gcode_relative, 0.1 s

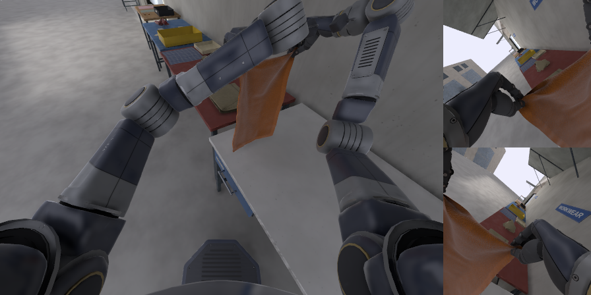R 710 -256 1272, 37 24 -90, 76 49 44, 0, tips 15 37 124, 22 51 126, 2 49 125, -12 47 122, -28 49 110. L 614 -57 1271, 41 14 -90, -85 -29 -44, 2, tips 18 -37 125, 22 -54 127, 9 -53 127, -13 -47 122, -27 -49 110. Base. Head 0 52. Camera 111 -2 1475, 62 0 -79, 0 -100 0

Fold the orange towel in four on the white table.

T2 G91 G1 X0.0 Y0.0 Z0.0 A0.0 B0.0 C0.0 S0.0
